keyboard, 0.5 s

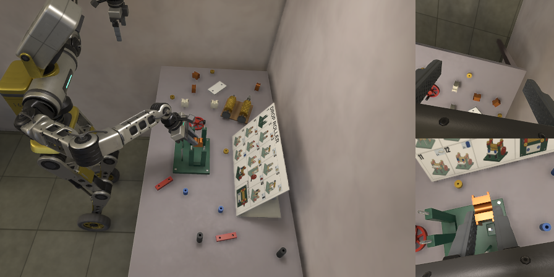R 3 950 693, 60 80 -1, -1 0 -100, 23. L -343 771 1155, 0 100 0, -2 0 100, 110. Base. Camera 1166, 5 80 59, 100 -6 0

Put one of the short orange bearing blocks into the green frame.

R> d1 f26 w1 x10
